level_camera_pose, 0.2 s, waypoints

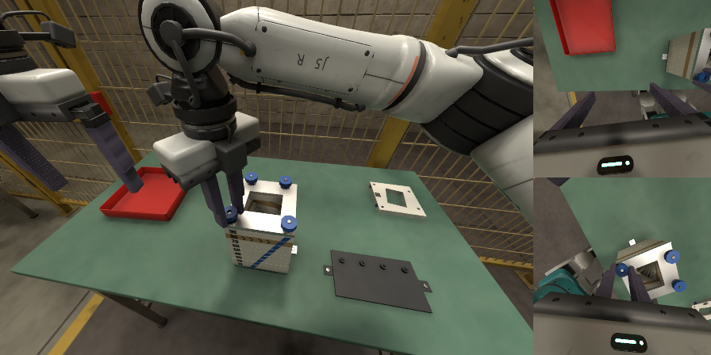R -68 264 205, 0 100 0, 65 0 76, 29. L -294 206 224, 0 100 0, 100 0 -3, 128. Base. Head 1 41. Camera 472, 0 65 76, 100 0 0
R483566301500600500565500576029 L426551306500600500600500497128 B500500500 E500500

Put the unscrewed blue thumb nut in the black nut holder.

R483565301500600500558500581015
